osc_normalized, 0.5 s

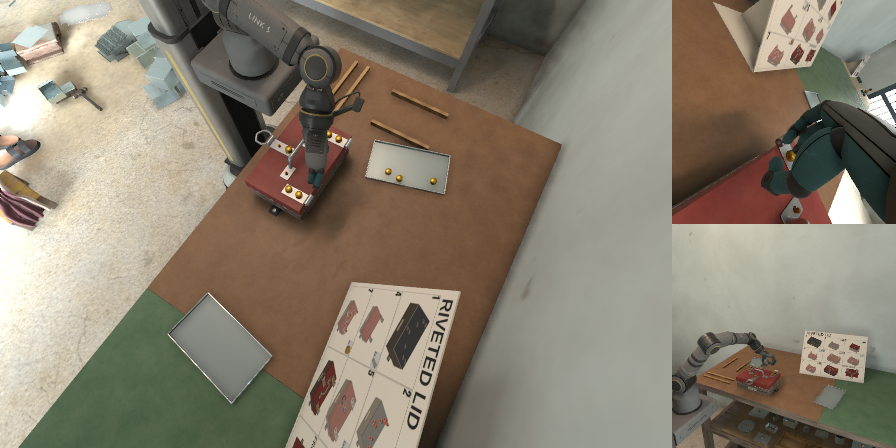R 466 -276 108, -6 -6 -100, 42 -91 3, 11, tips 15 23 90, 14 56 91, 5 36 62. Base. Camera 677 -536 702, -19 29 -94, 86 52 -1

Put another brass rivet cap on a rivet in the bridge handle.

[0.225, 0.287, -0.085, -0.070, 0.063, 0.801, 0.74, 0.000, 0.000, 0.000, 0.000, 0.000, 0.000, 0.000, 0.000, 0.000, 0.000, 0.000, 0.000]
